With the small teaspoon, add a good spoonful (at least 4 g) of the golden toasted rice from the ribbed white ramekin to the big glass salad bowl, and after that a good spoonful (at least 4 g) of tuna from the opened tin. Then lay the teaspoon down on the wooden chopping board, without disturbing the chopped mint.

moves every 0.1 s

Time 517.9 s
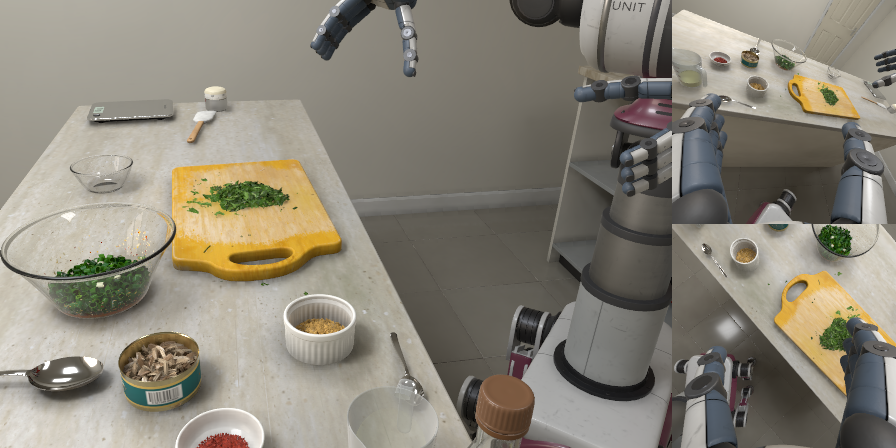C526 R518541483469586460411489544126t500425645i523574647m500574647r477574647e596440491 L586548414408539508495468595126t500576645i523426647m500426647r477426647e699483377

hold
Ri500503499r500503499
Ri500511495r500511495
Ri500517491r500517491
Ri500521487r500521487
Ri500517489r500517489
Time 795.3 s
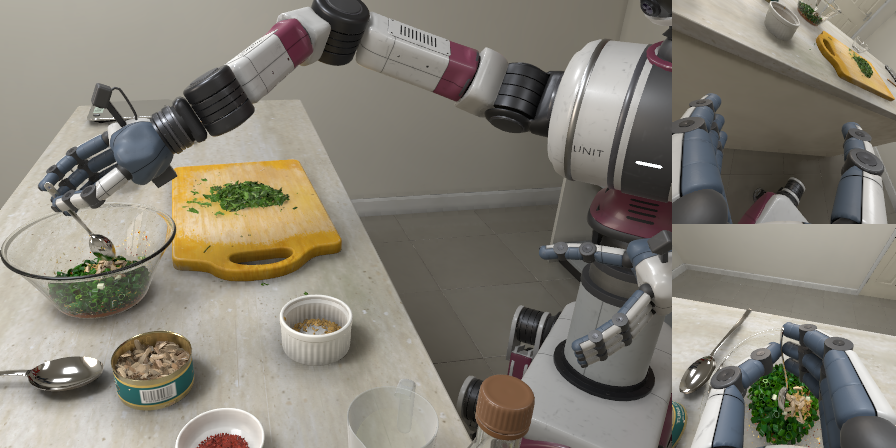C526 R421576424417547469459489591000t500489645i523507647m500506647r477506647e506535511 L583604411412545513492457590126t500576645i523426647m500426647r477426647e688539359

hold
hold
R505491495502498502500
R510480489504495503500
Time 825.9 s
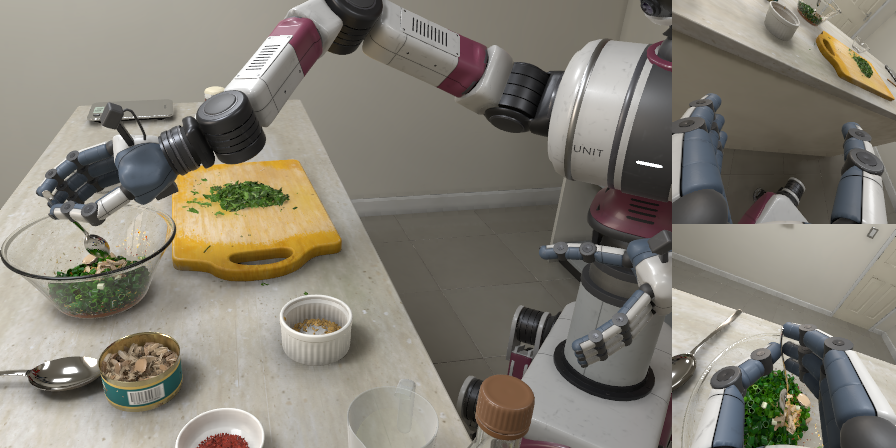C526 R421577421410538478465467588000t500489644i523507647m500506647r477506647e510528499 L583604411412545513492457590126t500576645i523426647m500426647r477426647e688539359

R493498509486506492500
R494498507489505494500
R496499505493503496500
hold
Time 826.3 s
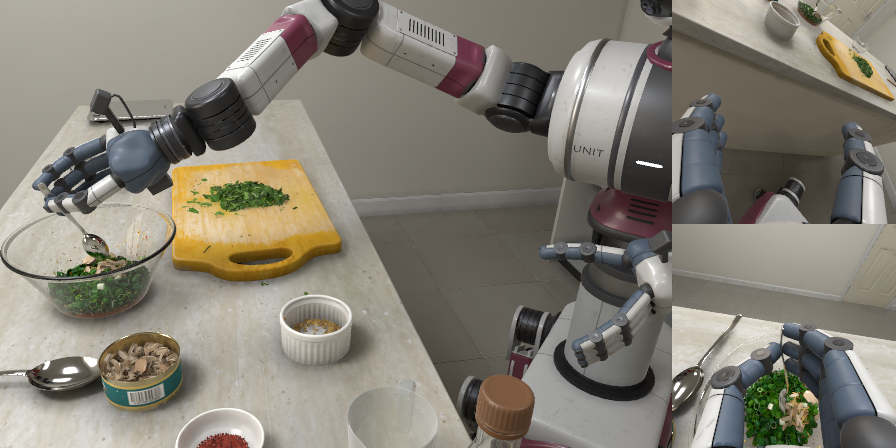C526 R419576423412542477468483593000t500489644i523507647m500506647r477506647e509529502 L583604411412545513492457590126t500576645i523426647m500426647r477426647e688539359

hold
R500500500500500500500
hold
hold
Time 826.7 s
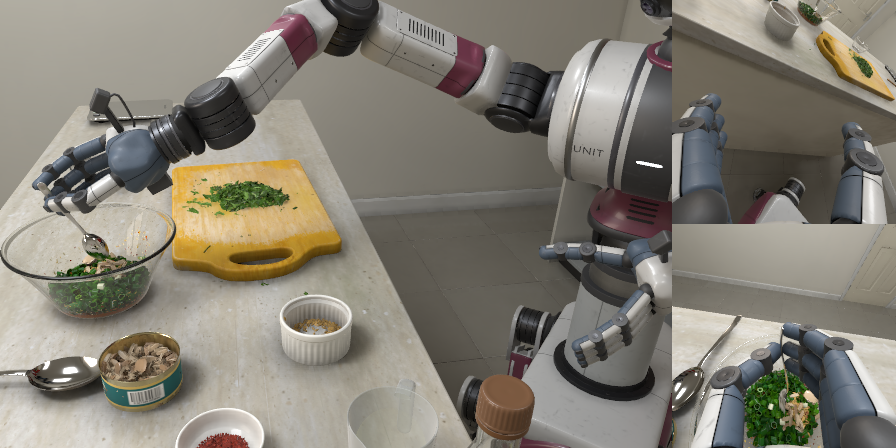C526 R419576423412542477468483593000t500489644i523507647m500506647r477506647e509529502 L583604411412545513491457590126t500576645i523426647m500426647r477426647e688539359

hold
hold
hold
R504492503502497501500e500499510
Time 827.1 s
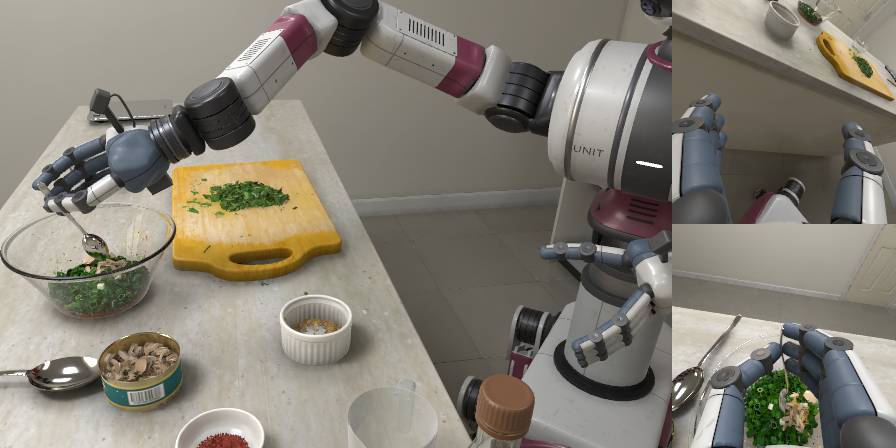C526 R419576423412542477467483593000t500489644i523507647m500506647r477506647e509529502 L583604411412545513492457590126t500576645i523426647m500426647r477426647e688539359

R509483506505493502500
R513474511509490503500
R516471513511487504500
R518476513512486504500
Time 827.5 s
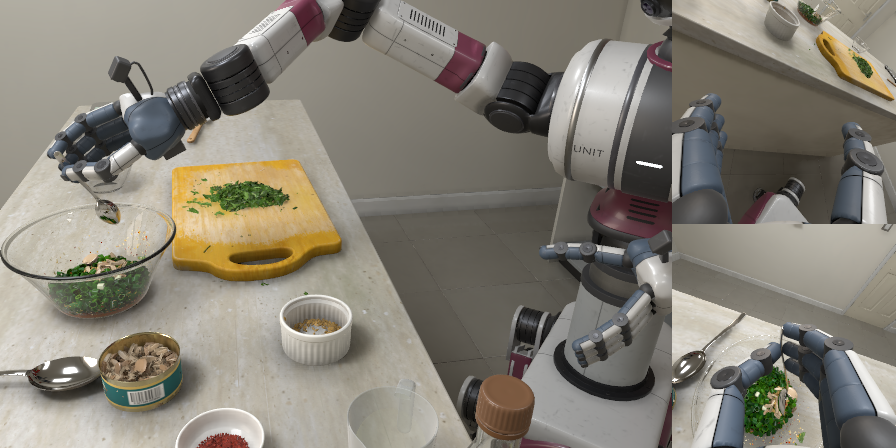C526 R425565428414541468454469583000t500489644i523507647m500506647r477506647e510525513 L583604411412545513492457590126t500576645i523426647m500426647r477426647e688539359

R517484514512486504500e504499535
R517491513512486504500e499513536
R517496513512485505500e497522537
R517501514512485505500e497527535
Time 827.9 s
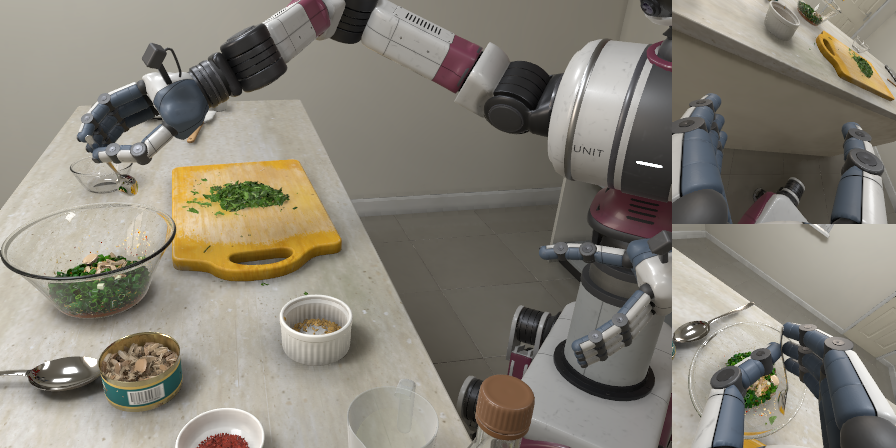C526 R432562433419542458441452565000t500489644i523507647m500506647r477506647e511529528 L583604411412545513492457590126t500576645i523426647m500426647r477426647e688539359

R517502513512486504500e498530533
R517504513512486504500e498533529
R517505513512486505500e499534526
R517506514513486505500e500535523
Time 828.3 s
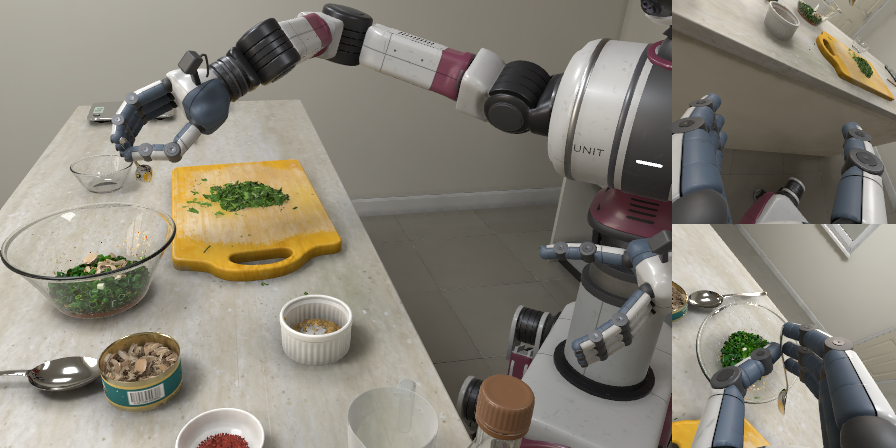C526 R440564439426544450434438543000t500489644i523507647m500506647r477506647e510543541 L583604411412545513492457590126t500576645i523426647m500426647r477426647e688539359

R517506513513485504500e502532520
R516506513512485504500e502529518
R517505513512486505500e504526517
R517506514512486505500e506523514
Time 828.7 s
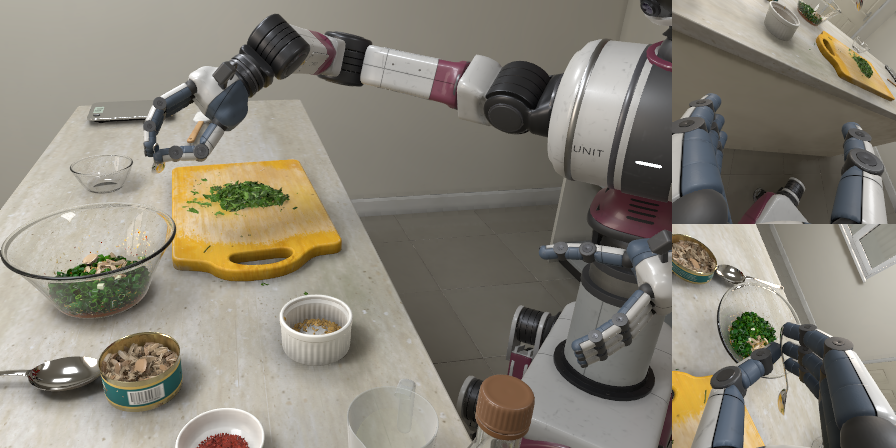C526 R447566444434549444432428517000t500489644i523507647m500506647r477506647e511556549 L583604411412545513492457590126t500576645i523426647m500426647r477426647e688539359

R517508513513485504500
R516510513513485504500
R517511513512486505500e506516512
R517513513512486504500e508511513 Le500500500
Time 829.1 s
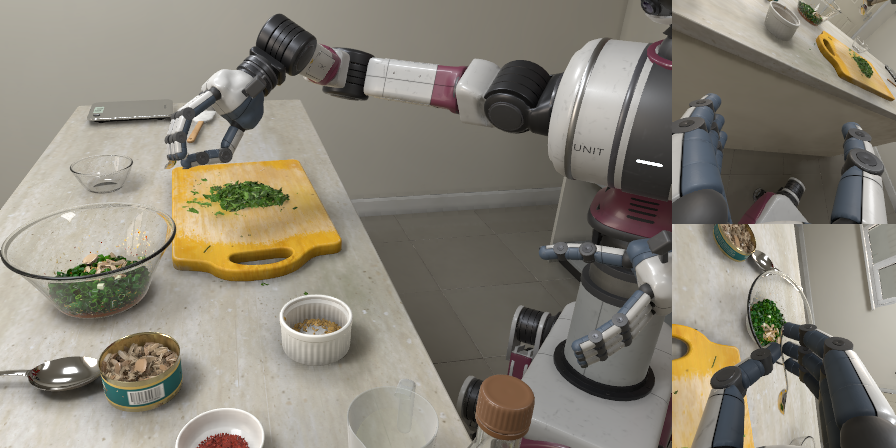C526 R455570450442555440437423490000t500489644i523507647m500506647r477506647e514564555 L583604411412545513492457590126t500576645i523426647m500426647r477426647e688539359

R517515513512486504500e507510512
R517520513513486504500e507511511
R516520512512486505500
R517522513512485504500
